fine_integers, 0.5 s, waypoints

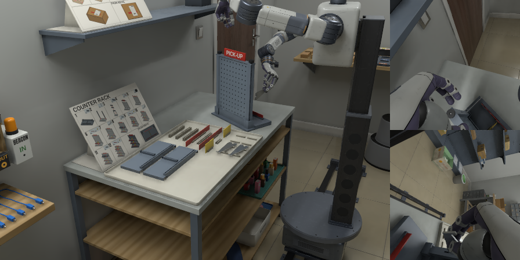R 356 42 185, 30 47 -83, -84 54 1, 0, tips 14 41 124, 25 51 125, 8 55 125, -10 43 56, -20 38 54. L 568 3 509, -35 6 -93, -62 74 28, 40, tips 15 -19 124, 24 -74 125, 6 -74 125, -10 -41 66, -21 -39 60. Base. Camera -45 1941 791, 36 -84 -40, -92 -39 -2
35642,4196,18453,-12437,22832,3852,0,1367,4111,12403,2513,5053,12469,839,5456,12492,-1008,4349,5576,-2045,3771,5429,56787,325,50853,10046,-26271,-2674,3958,1509,-1946,12440,2420,-7410,12548,645,-7399,12505,-983,-4064,6601,-2137,-3867,5977,0,0,0

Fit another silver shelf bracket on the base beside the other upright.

36069,6952,13812,-11958,23125,5702,0,2124,7499,10600,1876,3436,11645,538,3984,11674,-1023,4367,5530,-1980,3768,5449,56787,325,50864,10043,-26267,-2670,3952,1545,-1938,12438,2418,-7473,12556,641,-7407,12501,-988,-4075,6524,-2065,-3880,5909,3,6,-2
